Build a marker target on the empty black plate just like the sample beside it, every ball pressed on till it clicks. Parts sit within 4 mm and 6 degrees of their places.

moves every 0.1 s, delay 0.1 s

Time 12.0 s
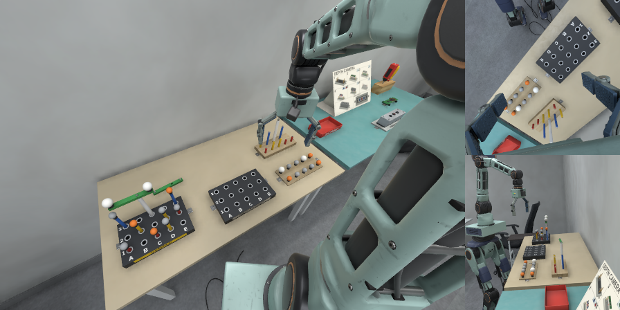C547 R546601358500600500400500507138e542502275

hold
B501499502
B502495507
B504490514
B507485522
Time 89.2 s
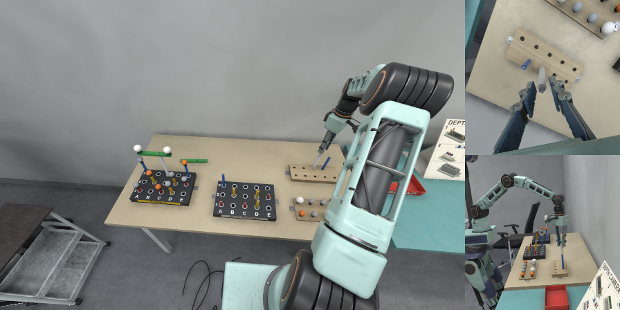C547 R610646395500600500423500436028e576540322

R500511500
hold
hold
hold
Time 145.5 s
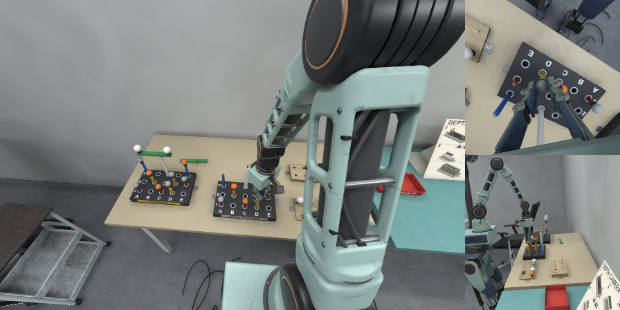C547 R530658341500600500424500436022e534511299

R500504500
R500503500
hold
hold
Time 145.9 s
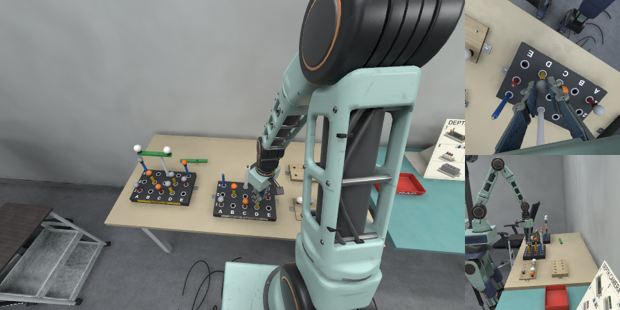C547 R530660341500600500424500436022e533512301

hold
R500503500
R500505500
R500506500
R500507500
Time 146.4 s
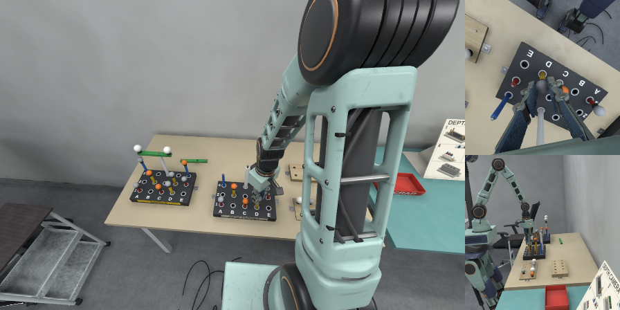C547 R530660341500600500424500435022e533512302

R500508500
R500508500
hold
hold
R501504499
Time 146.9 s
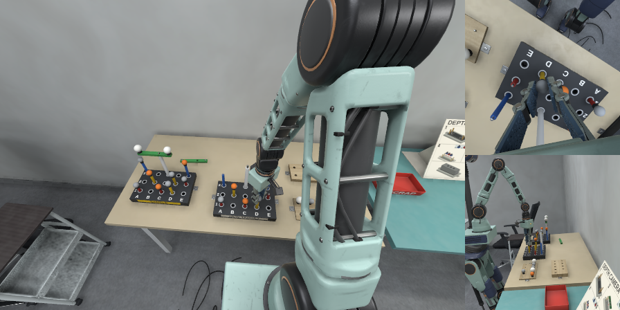C547 R530661341500600500424500435022e533512302

R501501499500500500516
R500500499
R500500500
hold
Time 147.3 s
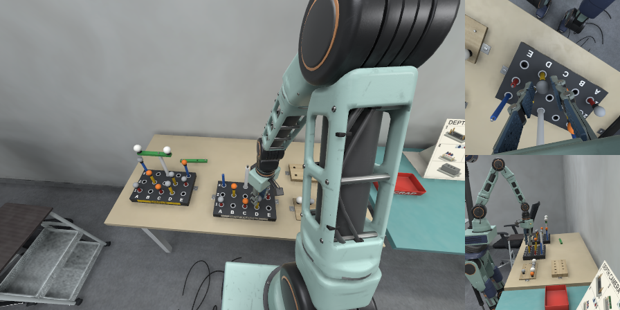C547 R530660341499600500424500435038e534512301

R500499500
R500495500
R500490500
R500482500
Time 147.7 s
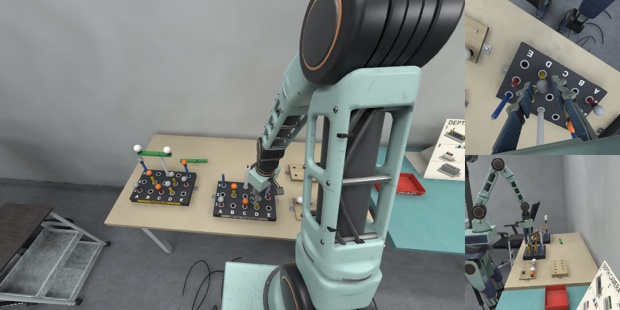C547 R530659341500600500424500435038e534512301

R502475500
R508473499
R515475499
R525484498
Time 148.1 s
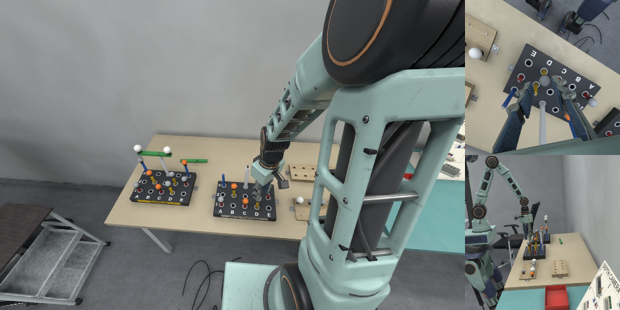C547 R532649340500600501424500435038e535507292

R534494497
R541505496
R547512495
R550515494
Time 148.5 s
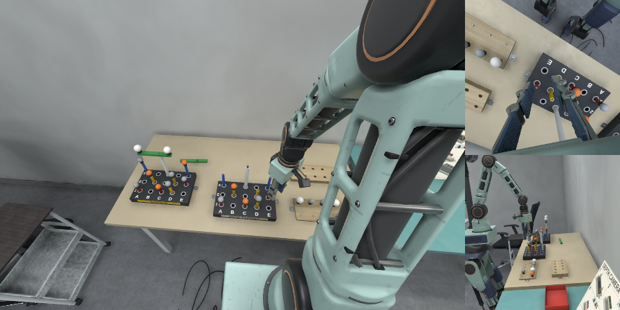C547 R548647339499600500424500435038e540506288

R550515494
R549515495
R551515495
R550515495
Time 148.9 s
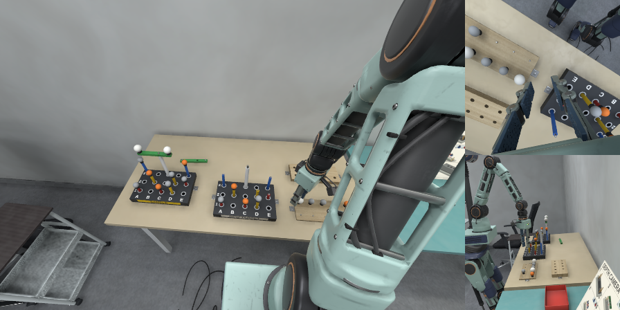C547 R570654336499600500424499435038e550509294

R550515494
R549515495e526513512
R549515495
R549515495
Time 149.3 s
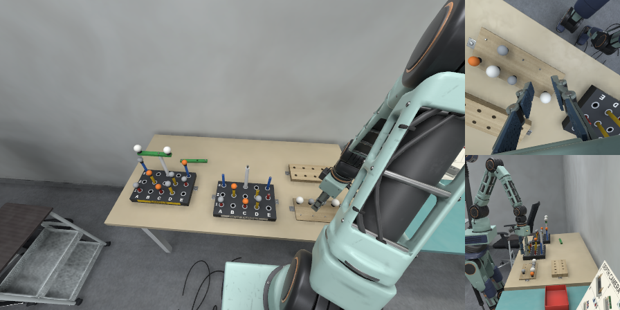C547 R592661334499600500424499435038e563514299

R547515495
R542515495
R535514496
R525512497
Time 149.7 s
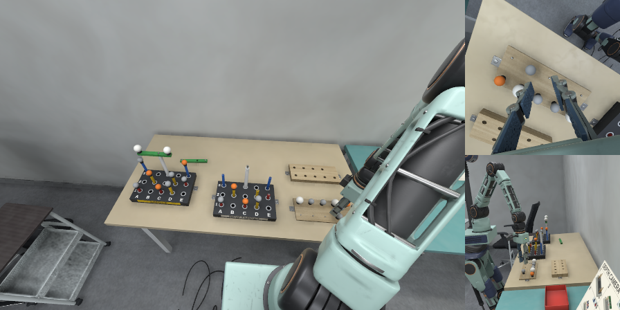C547 R611667331499600500424499436038e576522301

R516510498
R507507500
R503504501
hold
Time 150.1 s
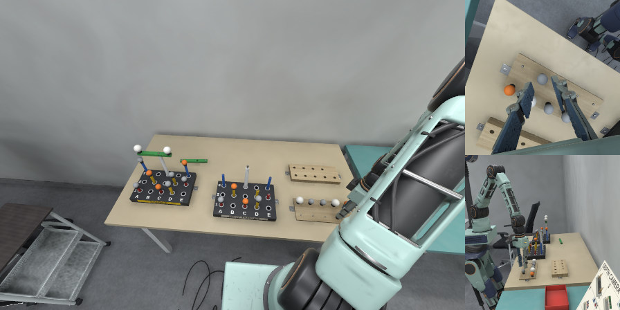C547 R617671331499600500424500435038e583526302

hold
hold
R500505499
R499511499
R499517500
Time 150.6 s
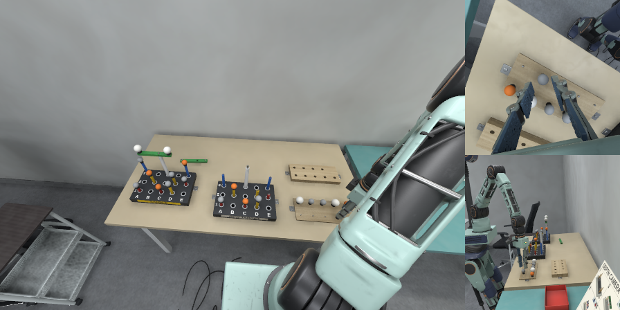C547 R618672331500600500424500436038e583527303

R500519501
R500516500
R500510500
hold
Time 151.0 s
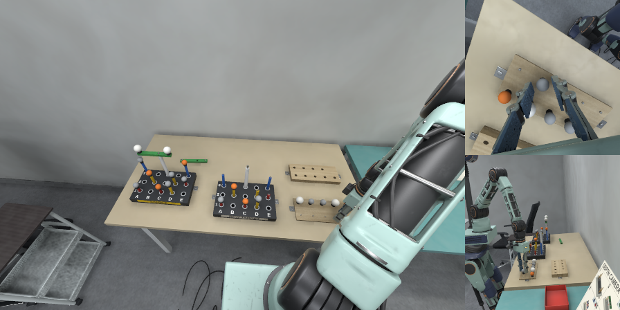C547 R617679331500600500424500436038e586531305

hold
R499500500500500500462
hold
hold
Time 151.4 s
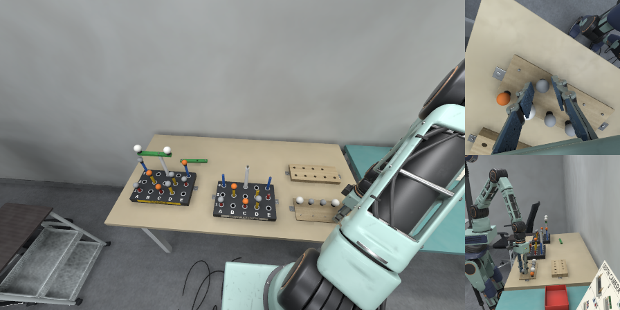C547 R617680331500600500424500436038e587532306

hold
hold
hold
hold
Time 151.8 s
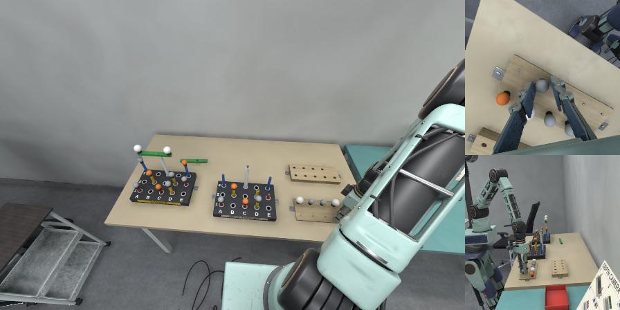C547 R617681331500600500424500436027e587532306

hold
hold
hold
R500499500
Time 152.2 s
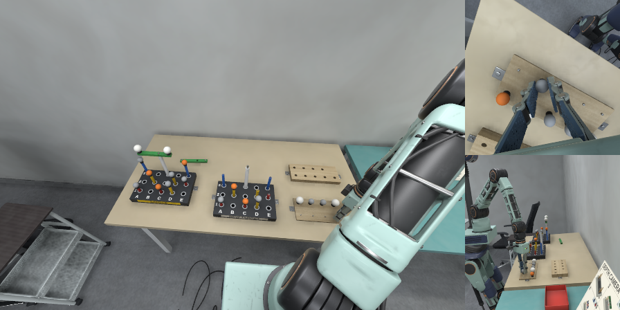C547 R617681331500600500424500436022e587532306

R500496500
R499492500
R494487501
R488483503
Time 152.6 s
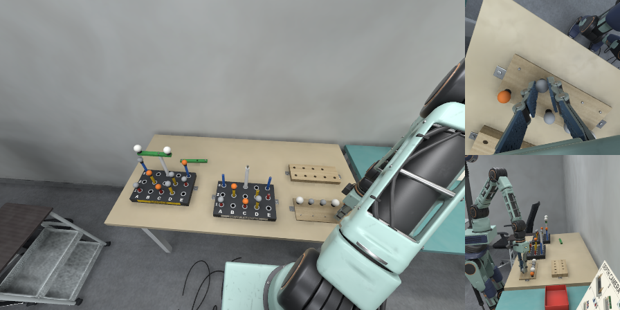C547 R617678331500600500424500436022e586531305

R479482506
R471482509
R461486512
R455490513
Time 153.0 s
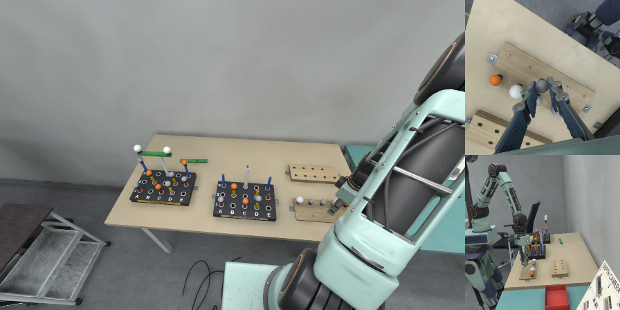C547 R606670334500600500424501436022e578524304

R453493513
R452493513
R452493514
R452494514
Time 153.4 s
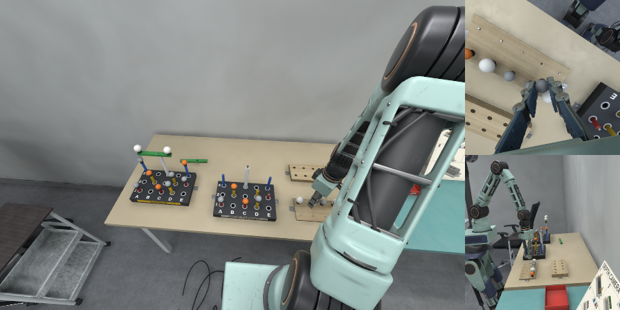C547 R585667340500600500424501436022e564519307

R451494514e466495504
R451493514e465496503
R452493514e470496501
R453494513
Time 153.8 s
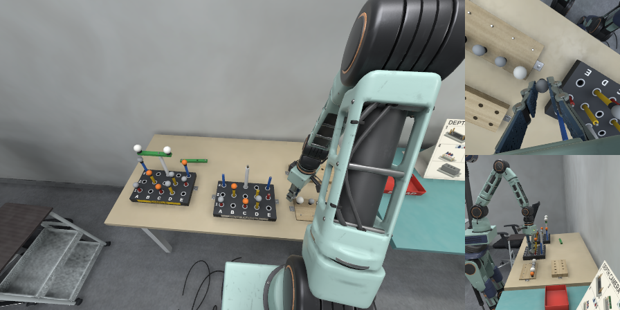C547 R564664347500600500424500436022e549517308

R460497511
R466500510
R476502507
R484503505
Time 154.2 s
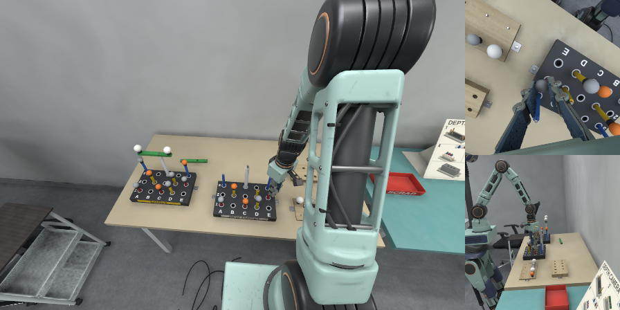C547 R547663351500600500424500436022e539517309

R492503502500500500500
R498503501
hold
hold
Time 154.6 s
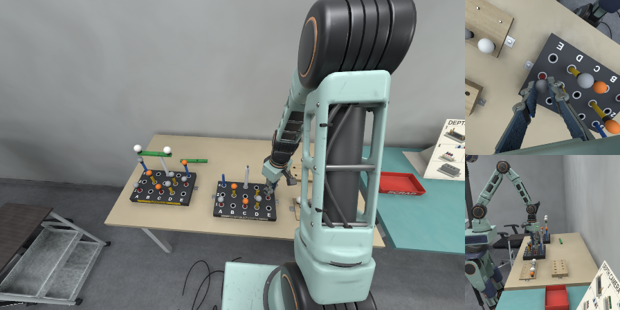C547 R544664352500600500424500436022e536518310

R500500500
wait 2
R500501500
R499503500
R499504500
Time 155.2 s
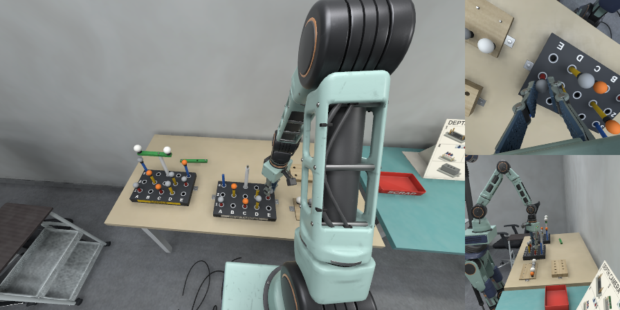C547 R544665352500600500424500436022e536518311

R500504500
R500504500
R500504500
hold
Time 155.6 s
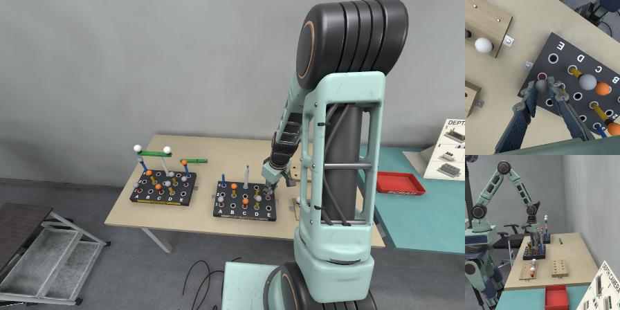C547 R544667352500600500424500436022e536519312

hold
hold
R500503500
R500506500
R500506500
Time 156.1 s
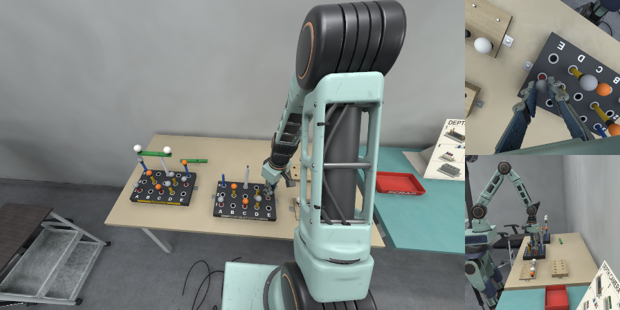C547 R544667352500600500424500436022e536520313

R500506499
R500507500
R500508500
R500507499
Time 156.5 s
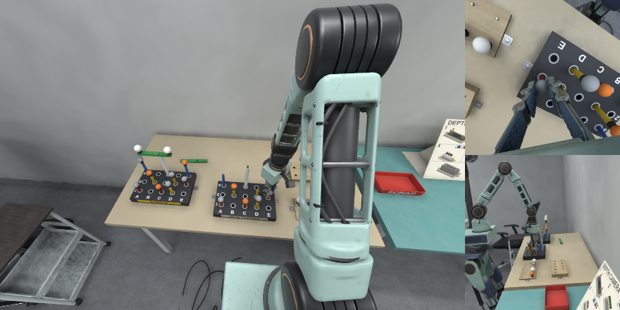C547 R544668353500600500424500436022e537520314

hold
hold
R500503499
R500500499500500500516
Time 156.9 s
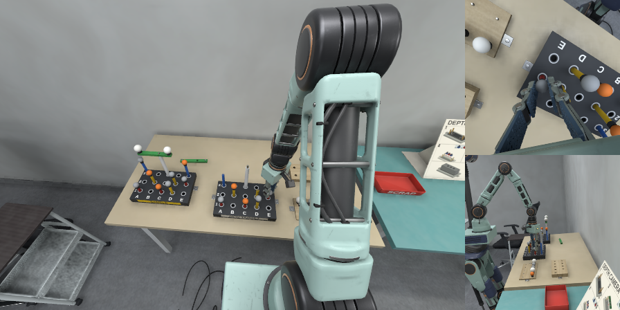C547 R544668353500600500424500436022e537520314

R500499499
R500499500
hold
R500499500
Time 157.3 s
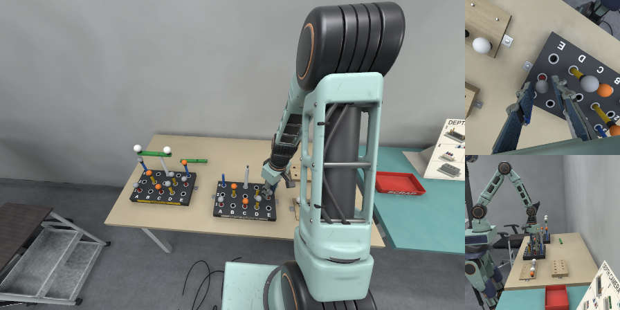C547 R544668352500600500424500436038e537520313

R500495500
R500489500
R501480500
R503473500
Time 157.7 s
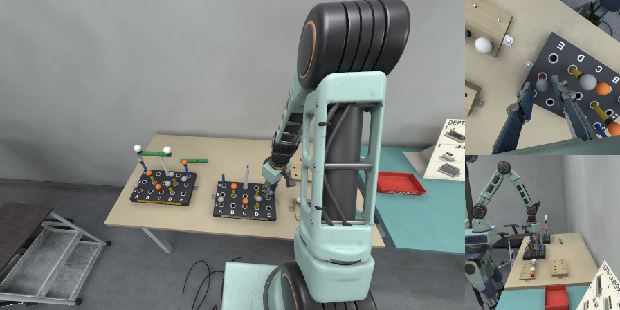C547 R544665352500600500424500436038e537518311

R510472499
R519477499
R531488498
R540499497
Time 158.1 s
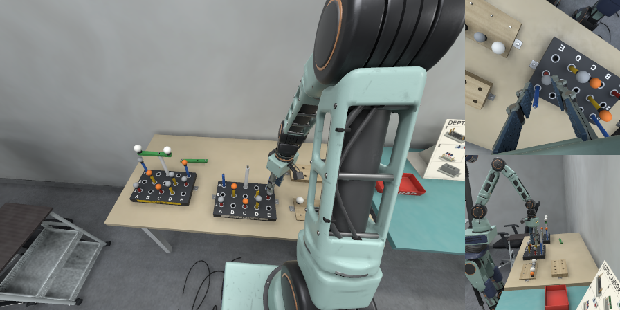C547 R548654352500600501424500436038e538512302

R548509496
R551515496
R554517496
R552516496
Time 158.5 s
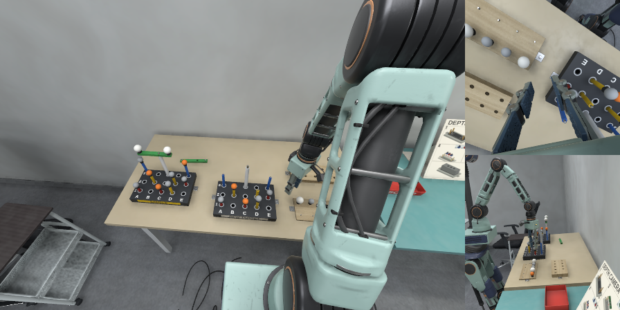C547 R568657350500600500423500436038e549515305

R553516496
R552517496e529517511
R546517496
R540516496
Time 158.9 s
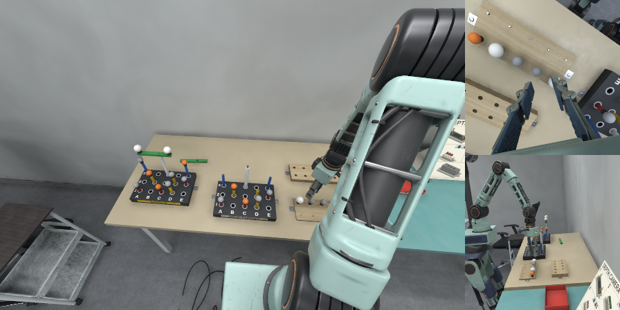C547 R591664348499600500424500435038e562521309

R530514497
R519511498
R510507500
R504504500
